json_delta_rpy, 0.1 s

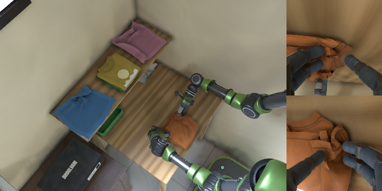R 551 -99 841, 0 41 -91, 1 -91 -41, 24, tips 0 -21 145, 12 20 146, -12 20 146. L 579 54 830, 0 -61 -79, 100 0 0, 30, tips 0 24 146, 12 -23 147, -12 -23 147. Base. Camera 282 552 2493, 29 -34 -90, -81 -58 -4

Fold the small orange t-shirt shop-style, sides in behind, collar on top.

{"right": {"position": {"x": -0.1, "y": -3.8, "z": 4.1}, "rotation": {"roll": -1.1, "pitch": 0.2, "yaw": 0.0}}}
